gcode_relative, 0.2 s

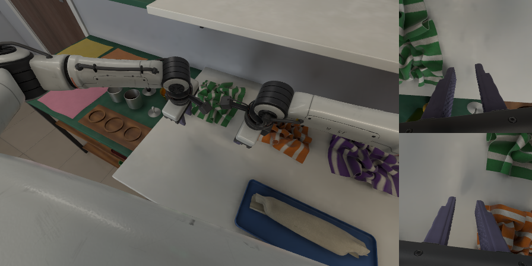R 489 -10 858, 31 11 -94, 94 -20 29, 34. L 507 198 858, 32 11 -94, -94 19 -29, 33. Base. Head 18 55. Camera 139 23 1334, 55 18 -82, 31 -95 0

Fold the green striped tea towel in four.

T1 G91 G1 X19.6 Y26.6 Z-6.1 A0.6 B-0.8 C-0.6 S33.7
T2 G91 G1 X18.0 Y16.4 Z-5.6 A0.8 B-1.0 C-0.5 S33.4
